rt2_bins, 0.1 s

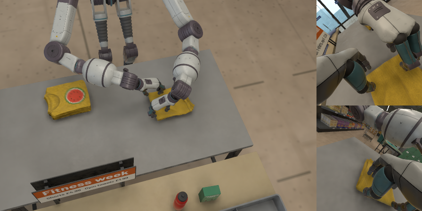R 707 76 65, 0 16 -99, -1 99 16, 50, tips 21 23 153, 30 93 154, 6 93 154. L 840 84 62, 0 12 -99, 1 99 12, 51, tips 22 -22 153, 30 -93 154, 6 -93 154. Base. Camera 1715 -312 1795, -46 20 -87, 27 96 7

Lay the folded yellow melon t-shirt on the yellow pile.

0 128 128 126 128 128 128 148 128 128 128 128 128 128 128 128 128 128 128 127 128 128 128 147 128 128 128 128 128 128 128 128 128 128 128 128
